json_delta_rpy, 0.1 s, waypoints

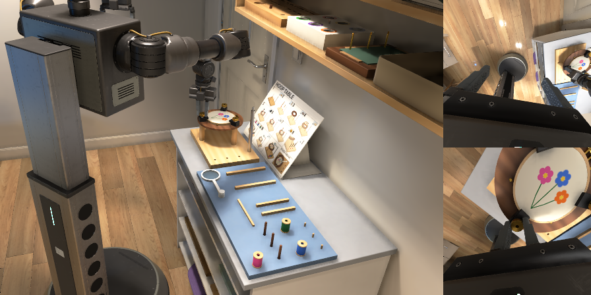R 534 -137 161, 0 0 -100, 32 -95 0, 25. L 420 222 498, 0 0 -100, 42 -91 0, 110. Base. Camera -809 -1058 930, 74 45 -50, 54 -84 5

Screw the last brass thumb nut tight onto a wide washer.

{"right": {"position": {"x": 0.1, "y": -0.6, "z": 0.4}, "rotation": {"roll": 0.0, "pitch": 0.0, "yaw": 0.5}, "grip": 0.32}, "left": {"position": {"x": 0.2, "y": -0.6, "z": 0.2}}, "base": {"forward": 0.3, "left": -0.1, "turn_left": -0.1}}
